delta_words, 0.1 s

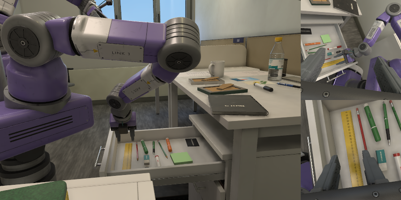R -114 355 802, -3 87 50, 100 0 6, 44. L -177 -74 985, 55 59 -59, -43 -41 -80, 94. Camera 466, -1 25 97, 100 4 0

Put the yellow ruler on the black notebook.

R down 5 tipaway 0
